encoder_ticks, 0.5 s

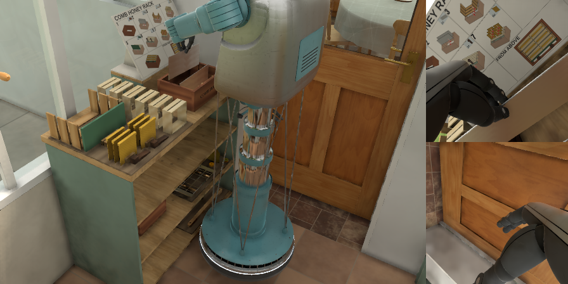R joints 28 12 -120 41 -110 77 -71, 61 -291 698, -85 -6 -52, 23 -93 -27, 96, tips 15 -12 123, 21 106 124, 4 106 125. L joints 63 -12 -89 67 21 -89 88, 474 -103 1016, 4 9 -100, -99 -13 -6, 0, tips 15 -40 124, 24 -53 126, 6 -54 125. Torso joints 477. Base. Camera -703 1311 1822, 47 -66 -58, -80 -59 3
2371,2182,688,2516,792,2920,1236,96,15,-12,123,21,106,124,4,106,125,2768,1911,1039,2809,2288,1039,3045,0,15,-40,124,24,-53,126,6,-54,125,477,0,0,2048

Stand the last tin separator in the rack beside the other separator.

2371,2182,688,2515,792,2920,1236,96,15,-12,123,21,106,124,4,106,125,2762,1886,1040,2763,2283,1054,3045,0,16,-53,119,22,-45,123,5,-48,122,477,0,0,2048
